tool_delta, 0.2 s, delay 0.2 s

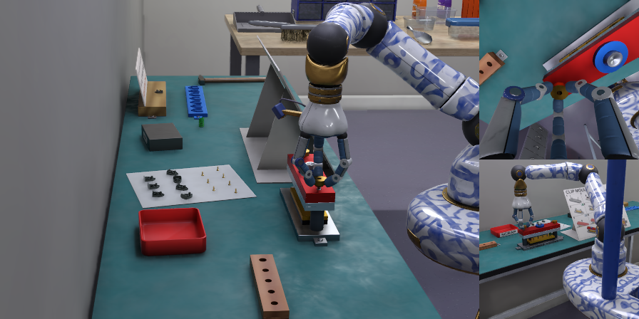R 160 505 1322, 0 100 0, 86 0 50, 23, tips 0 -20 145, 17 10 145, -17 8 145. Base. Camera 623, 1 34 94, 100 -2 0

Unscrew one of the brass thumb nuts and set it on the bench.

R501500497501500442486t500508497i486492493m514495494
